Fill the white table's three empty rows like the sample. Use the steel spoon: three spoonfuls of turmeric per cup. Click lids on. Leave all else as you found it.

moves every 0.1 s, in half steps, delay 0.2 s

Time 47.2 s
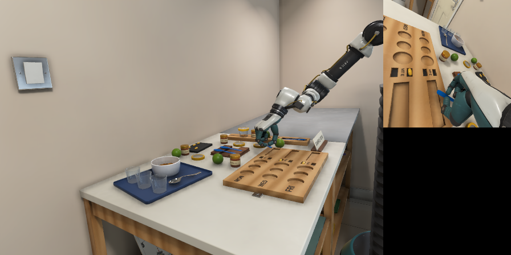C511 R569573485499600496402498481000t517536606i519556607m507544569r491541561l479540556e650525551

R552498450499540499500
R552496450497540500500
R552498453497540500500
R552498453499542499500
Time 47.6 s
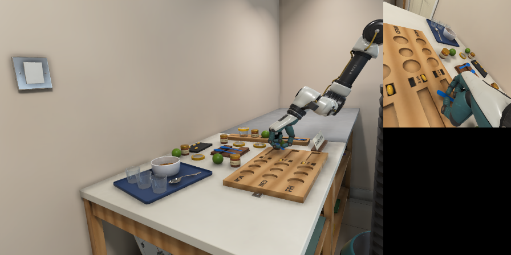C511 R579573475498600494401498510000t517536606i519556607m507544569r491541561l479540556e660538534

R551498451499540499500
R552500450499540499500
R552502453499540499500
R546508456497538500500
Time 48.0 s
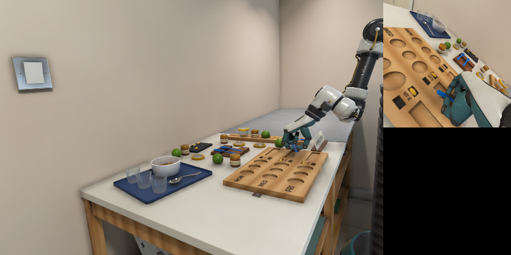C511 R589573465496600493408499538000t517536606i519556607m507544569r491541561l479540556e670544515

R538512465499530501500
R525510479500518500500
hold
hold
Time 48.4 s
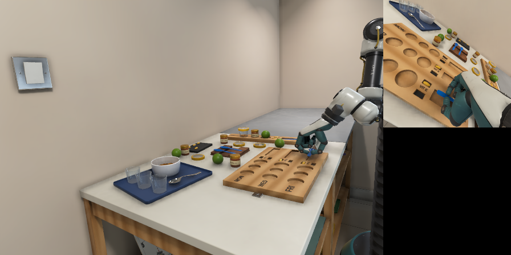C511 R598576457494600493420500559000t517536606i519556607m507544569r491541561l479540556e678545500

hold
hold
R503508497
R501518496
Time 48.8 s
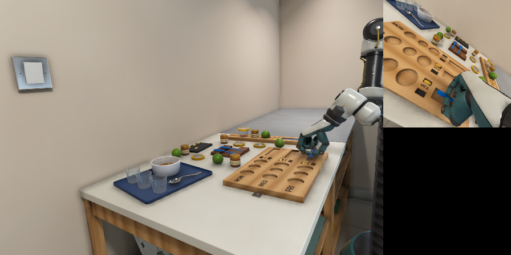C511 R598576457495600493420500560000t517536606i519556607m507544569r491541561l479540556e679544498

R503516497
hold
hold
Ri500499500
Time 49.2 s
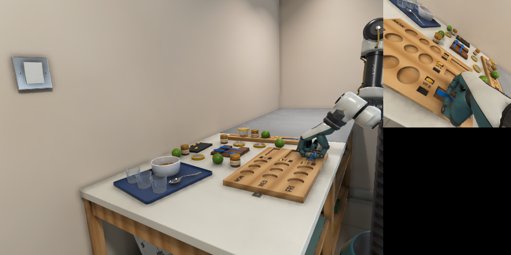C511 R598579456495600493420500560000t517536606i519556607m507544569r491541561l479540556e679544498

Rt500501500
Rt500499500i500501500
Rt500496501i500503500
Rt500494501i499505500
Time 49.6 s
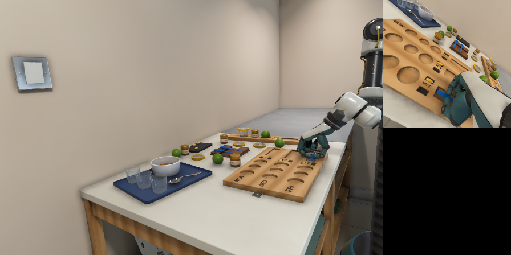C511 R598579456495600493420500560000t517536606i519555607m507544569r491541561l479540556e679544498

Rt500495501
Ri499504501
Rt500497500
R503494500t500497500i500502500
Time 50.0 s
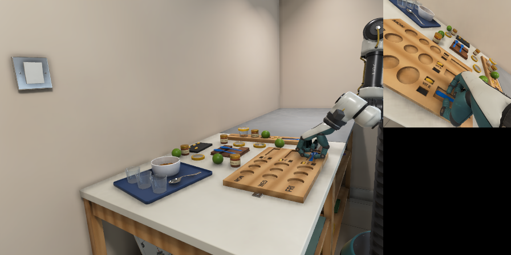C511 R598579456495600493420500560005t517532606i518560607m507544569r491541561l479540556e679544498

R499470501500498500500t500497500i500502500
R493442505500492500500t500499500i500502500m500500501r500500501
R481430515501480501500t500501500m500500503r500500502l500500502
R471436525501468501500m500499504r500499503
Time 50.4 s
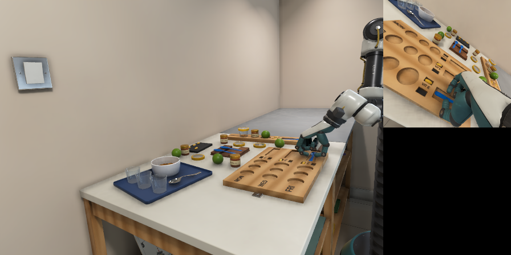C511 R598575457495600493420500559009t517529606i518562607m507544569r491541561l479540556e679544498

R466452531501460501500m500499504l500499502
R463464531501458501500r499500502l500500502
R464476530503460500500r499500502
R464478530503460500500
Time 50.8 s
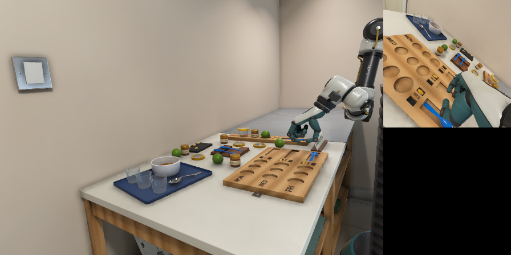C511 R592564461496600493408499540007t517531606i518563607m507543573r491540564l479539558e673544505

R466484528501460501500r500500501
R464486530501460501500
R464490530501460501500
R464490530501460501500
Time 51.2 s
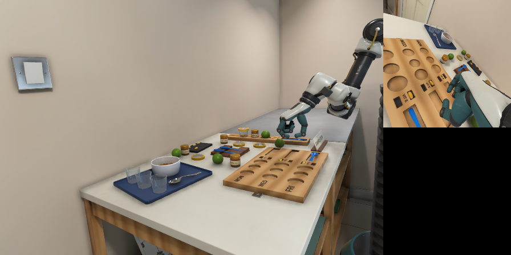C511 R584561468498600494401499512007t517531606i518563607m507543574r490540566l478539559e663542520

R466494528501458501500
R464494527501458501500
R463496528501460501500
R464496530501460501500
